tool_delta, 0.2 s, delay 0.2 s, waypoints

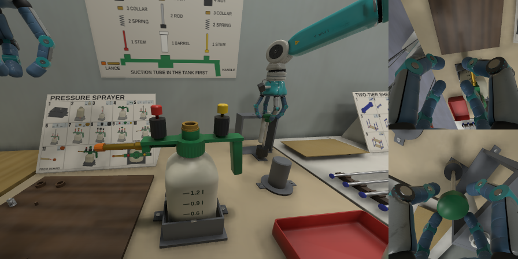R 287 125 510, 0 100 0, 14 0 99, 49, tips 0 -31 123, 31 0 123, 0 31 123, -31 0 123. L -248 -18 195, 0 100 -1, -60 1 80, 34, tips 0 24 123, 23 0 123, 0 -24 123, -23 0 123. Base. Head -38 20. Camera 315, 0 33 94, 100 0 0

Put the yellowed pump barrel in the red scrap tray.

R501501486500500500502t500499500i501500500m500501500r499500500 L500500500500499500501t500500499i501500499m500499499r500500500 B499500499
